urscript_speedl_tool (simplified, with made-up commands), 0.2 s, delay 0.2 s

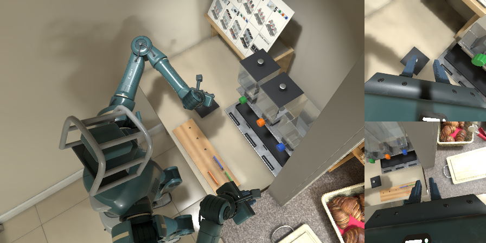R 105 949 176, 50 82 28, 50 -1 -87, 20. L -15 1195 695, 28 77 57, 89 1 -45, 42. Base. Camera 1392, -10 90 42, 99 11 0

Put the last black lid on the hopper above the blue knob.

right: speedl(in_tool([0.000, 0.000, 0.000, 0.00, 0.00, 0.00]), a=5)
right: rq_move(208)
left: speedl(in_tool([-0.145, -0.054, 0.141, 0.00, 0.07, -0.02]), a=5)
left: rq_move(157)
set_base([0.000, 0.000, 0.00])
